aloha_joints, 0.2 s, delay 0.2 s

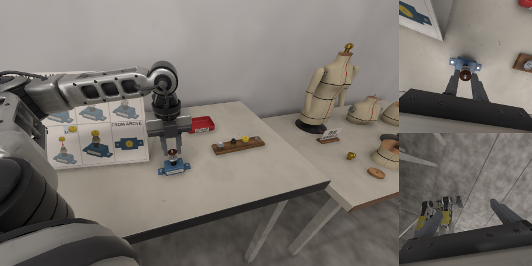R joints 7 101 8 126 107 -96 37, 303 -359 147, 0 0 -100, 0 -100 0, 110. L joints 91 81 -84 125 -86 96 97, 336 332 84, -1 1 -100, 80 -60 -1, 27. Torso joints 358. Base. Head 38 36. Camera 109 54 397, 64 50 -58, 61 -79 0
[1.582, 1.418, -1.468, 2.173, -1.506, 1.672, 1.689, 0.25, 0.127, 1.756, 0.134, 2.195, 1.875, -1.672, 0.640, 1.00, 0.358, 0.000, 0.000, 0.000, 0.662, 0.624]

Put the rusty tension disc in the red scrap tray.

[1.597, 1.414, -1.451, 2.169, -1.486, 1.698, 1.690, 0.19, 0.128, 1.756, 0.134, 2.195, 1.875, -1.672, 0.640, 1.00, 0.358, 0.000, 0.000, 0.000, 0.660, 0.624]
